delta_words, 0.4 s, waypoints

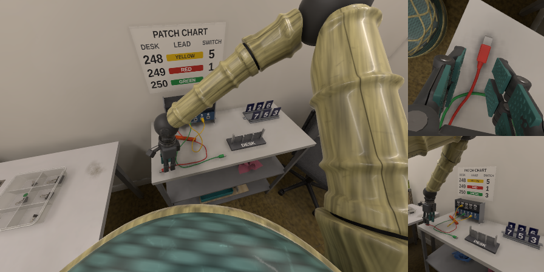R -167 556 339, -16 98 -7, -42 0 91, 38. Camera 610, 0 73 68, 100 0 0

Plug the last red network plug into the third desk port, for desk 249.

R left 3 down 21 away 6 tipaway 0 close 15
